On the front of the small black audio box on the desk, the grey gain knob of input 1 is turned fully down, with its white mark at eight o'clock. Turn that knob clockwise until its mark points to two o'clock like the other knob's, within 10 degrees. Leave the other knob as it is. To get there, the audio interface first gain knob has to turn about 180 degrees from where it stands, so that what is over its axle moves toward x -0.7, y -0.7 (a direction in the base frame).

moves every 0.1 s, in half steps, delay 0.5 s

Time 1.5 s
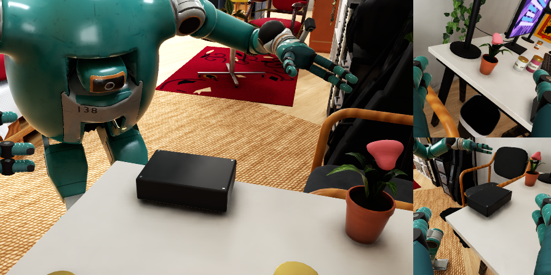C527 R436553360584516552553497416126t500425646i512574647m488574647e360588384 L561551427529516406409475467126t500575645i512426647m488426647e541562554

hold
R500502500
Re500496504 L500502500e497498501
Re501492507 Le495496502
R500502500e499488511 Le493496501
Re500484513 Le490494502
Re499480515 Le487490502
Re500478518 L500502500e486488501
R500504500e500474518 Le483486502
Re499472520 Le483484502
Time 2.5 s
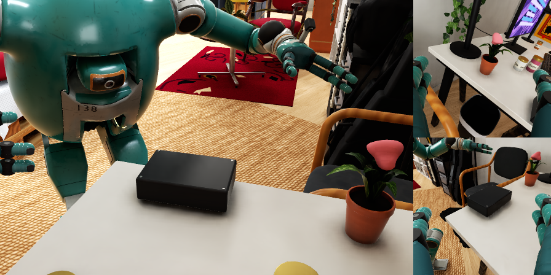C527 R436553360584516552553497415126t500425646i512574647m488574647e360587385 L561551427529516406409475467126t500575645i512426647m488426647e540561554

Re501470519 Le483484502
Re501468519 Le483482502
Re501466519 Le483480502
R499500502e500468516 L500500500e484480500
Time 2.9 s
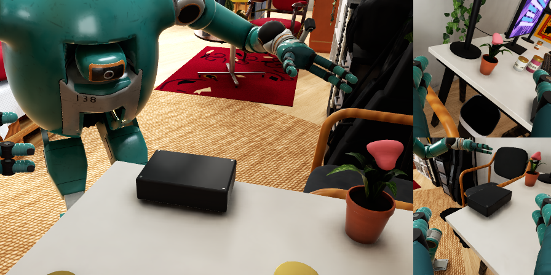C527 R436553360584516552553497416126t500425646i512574647m488574647e360583388 L561551427529516406409475467126t500575645i512426647m488426647e537560555

Re501470514 Le487482500
R500500500e501472512 L500500500e488484501
Re502476510 L500498500e491486500
R500498500e501482507 L500498500e493488501
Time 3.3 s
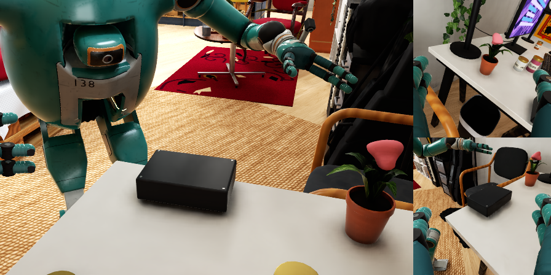C527 R436554360584516552553497416126t500425646i512574647m488574647e360576392 L561551427529516406409475467126t500575645i512426647m488426647e533556555

R500496500e501488503 L500498500e496492500
Le497496501
hold
hold
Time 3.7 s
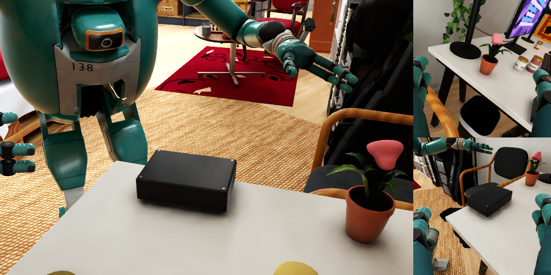C527 R436553360584516552553497416126t500425646i512574647m488574647e361569395 L561551427529516406409475467126t500575645i512426647m488426647e530552555

R500500500
hold
Lt500496500i500504500m500504500
Lt500498500i500508502m500508502
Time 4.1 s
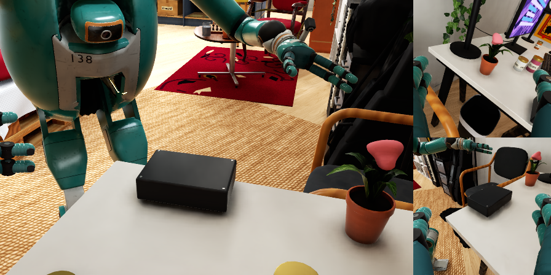C527 R436553360584516552553497416126t500425646i512574647m488574647e361566397 L561551427529516406409475467126t500575645i512426647m488426647e529551555

Lt500481506i500525506m500525506
Lt500471507i500525505m500525505
Li500525504m500525504
Lt500483502i500524501m500525501
Lt500490500i500520499m500525499
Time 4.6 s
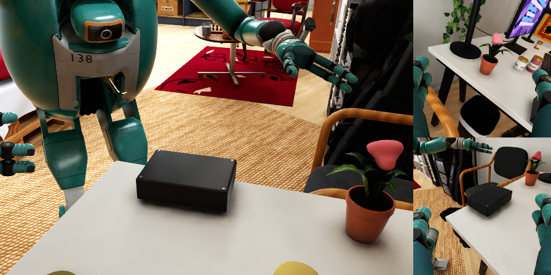C527 R436553360584516552553497416126t500425646i512574647m488574647e361566397 L561551427529516406409475467126t500573646i512428647m488428647e529551555

Lt500492499i500515498m500525497
Lt500490498i500510497m500524495
Lt500489497i500508497m500523493
Lt500488495i500507496m500520492
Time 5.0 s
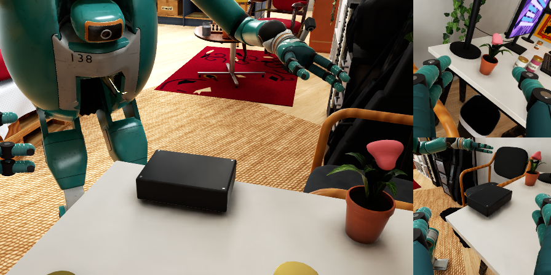C527 R436553360584516552553497415126t500425646i512574647m488574647e361566397 L561551427529516406409475467075t500547652i512455652m488455652e529551555

Lt500488495i500506497m500515493
Li500503498m500510493
L497500501t500496498m500507493
L478506502502504505500m500505494
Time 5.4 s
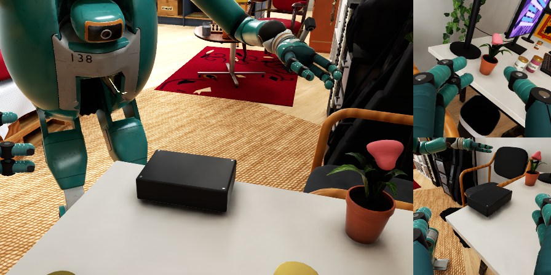C527 R436553360584516552553497415126t500425646i512574647m488574647e361566397 L561551427529516406409475467040t500536651i512474650m488485649e529551555

L453514502505510512500m500504494
L433522503511514517500
L417526503514518521500
L413528501515520524500e523466508
